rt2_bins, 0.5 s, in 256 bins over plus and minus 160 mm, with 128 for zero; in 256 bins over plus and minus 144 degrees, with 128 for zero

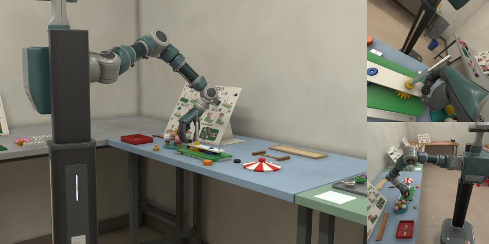R 156 -565 57, 1 -1 -100, -1 100 -1, 29, tips 16 25 124, 24 69 126, 6 69 126, -10 42 56, -22 42 51. Base. Camera -1556 307 424, 89 -44 -15, -44 -90 0

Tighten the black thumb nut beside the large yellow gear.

0 130 129 128 128 128 179 173 127 127 128 127 128 127 128 129 127 128 127 135 128 127 134 128 128 128
